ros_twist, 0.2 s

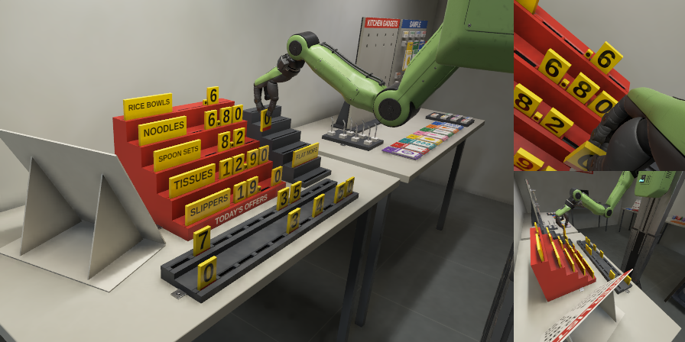R 611 -226 242, -1 -8 -100, 99 -10 0, 3, tips 15 37 124, 24 54 126, 7 56 125, -10 43 56. Base. Camera -17 798 526, 50 -79 -36, -83 -55 7

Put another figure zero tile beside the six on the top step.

twist: {linear: {x: 0.177, y: -0.009, z: 0.135}, angular: {x: 0.00, y: 0.00, z: 0.00}}
gripper: {position: 0.000}
thumb: {thumb_x: 0.000, thumb_y: 0.000, thumb_z: 0.000}
index: {index_x: 0.000, index_y: 0.000, index_z: 0.000}
middle: {middle_x: 0.000, middle_y: 0.000, middle_z: 0.000}
ring: {ring_x: 0.000, ring_y: 0.000, ring_z: 0.000}
cmd_vel: {linear: {x: 0.000, y: 0.000}, angular: {z: 0.00}}
